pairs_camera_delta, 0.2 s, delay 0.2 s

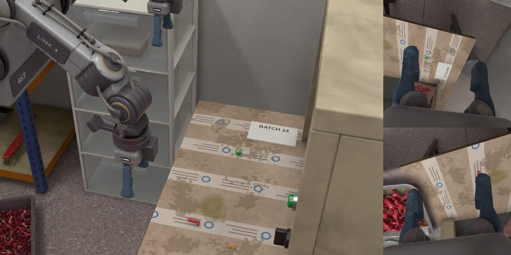R -109 95 1073, -1 78 63, 26 -60 75, 72. L -68 -224 1310, -1 78 63, 26 -61 75, 72. Base. Camera 936, 1 -78 -63

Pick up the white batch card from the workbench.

R: position x=+1 y=+2 z=-5 rotation rx=-0.2 ry=+0.0 rz=+0.0 | L: position x=+1 y=+3 z=-4 rotation rx=-0.2 ry=+0.0 rz=+0.0 | base forward=+40 left=-70 turn_left=-7.7
